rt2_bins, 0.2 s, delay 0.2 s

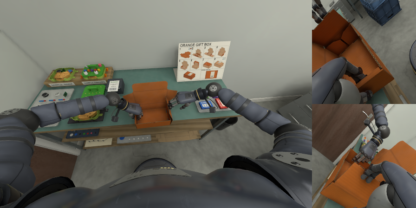R 444 -165 132, 11 32 -94, 1 95 32, 62, tips 15 8 125, 24 85 125, 6 85 125, -10 40 66, -21 39 60. L 445 88 42, 2 6 -100, 4 100 6, 4, tips 17 -34 124, 24 -54 125, 7 -53 124, -11 -44 56, -22 -41 51. Base. Head -6 56. Camera 120 -7 669, 56 -6 -83, -10 -99 0

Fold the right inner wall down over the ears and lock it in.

0 128 135 118 116 128 128 89 128 128 128 128 129 128 128 128 128 128 128 128 128 128 128 128 128 128 128 128 128 255 128 128 128 128 128 128 128 128 128 128 128 128 128 128 128 128 128 128 128 128
